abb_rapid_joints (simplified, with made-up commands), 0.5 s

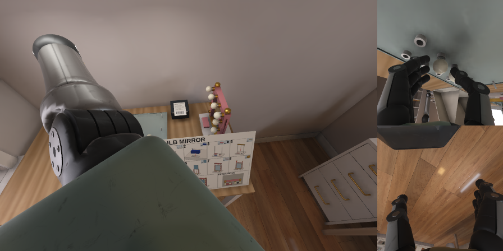R joints 10 25 -115 38 -2 -17 111, 92 -351 411, 0 -12 -99, 100 4 -1, 126, tips 0 -79 143, 23 77 145, 0 78 144, -23 78 145. L joints -37 97 -59 70 13 53 -71, 100 660 813, 2 -47 -88, 99 12 -4, 43, tips 0 31 145, 23 -29 147, 0 -29 147, -23 -28 146. Torso joints 809. Base. Head 49 53. Camera 100 59 1527, 40 45 -80, 75 -66 0
T_ROB_R: MoveAbsJ [10.2,25.1,-115.0,38.2,-1.8,-17.4,111.0], v10, fine, tool0;
T_ROB_R: g_MoveTo 126.1;
T_ROB_R: Set_thumb [0.0,-78.9,143.4];
T_ROB_R: Set_index [23.0,77.0,144.9];
T_ROB_R: Set_middle [0.0,77.6,144.3];
T_ROB_R: Set_ring [-23.0,77.9,144.6];
T_ROB_L: MoveAbsJ [-36.7,97.2,-58.6,70.0,13.4,52.9,-71.2], v10, fine, tool0;
T_ROB_L: g_MoveTo 42.6;
T_ROB_L: Set_thumb [0.0,30.9,145.0];
T_ROB_L: Set_index [23.0,-29.0,146.6];
T_ROB_L: Set_middle [0.0,-29.4,146.8];
T_ROB_L: Set_ring [-23.0,-28.5,146.3];
Set_torso [808.5];
Set_base [0.0,0.0,0.0];
Set_head [48.6,52.7];

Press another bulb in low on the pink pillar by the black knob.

T_ROB_R: MoveAbsJ [10.2,25.1,-115.0,38.1,-1.8,-17.3,111.0], v10, fine, tool0;
T_ROB_R: Set_thumb [0.0,-79.5,142.6];
T_ROB_R: Set_index [23.0,76.9,145.2];
T_ROB_R: Set_middle [0.0,77.7,144.3];
T_ROB_L: MoveAbsJ [-37.1,96.8,-57.6,69.8,12.1,52.6,-72.1], v10, fine, tool0;
T_ROB_L: g_MoveTo 37.2;
T_ROB_L: Set_thumb [0.0,27.4,145.0];
T_ROB_L: Set_index [23.0,-25.5,146.6];
T_ROB_L: Set_middle [0.0,-25.9,146.8];
T_ROB_L: Set_ring [-23.0,-26.0,146.3];
Set_base [0.0,0.1,0.0];
